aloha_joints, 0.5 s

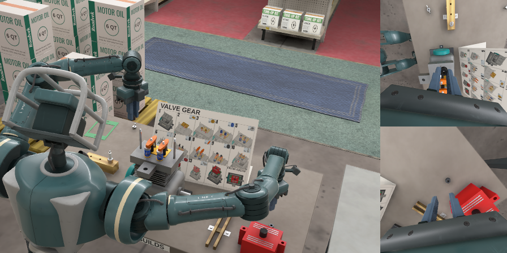R joints 112 67 -123 73 -78 81 -142, 477 -512 109, -1 0 -100, -58 -82 0, 28. L joints 126 10 -100 73 125 -98 134, 456 13 341, 0 1 -100, 95 -30 0, 15. Torso joints 284. Base. Camera -722 -667 1165, 79 31 -54, 39 -92 5
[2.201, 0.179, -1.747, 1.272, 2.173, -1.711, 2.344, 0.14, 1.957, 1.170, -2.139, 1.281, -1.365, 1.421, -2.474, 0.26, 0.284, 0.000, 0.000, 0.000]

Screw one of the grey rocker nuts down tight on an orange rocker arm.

[2.184, -0.027, -1.784, 1.174, 2.218, -1.622, 2.691, 0.00, 1.789, 1.169, -2.087, 1.184, -1.369, 1.307, -2.527, 0.26, 0.284, 0.000, 0.000, 0.000]
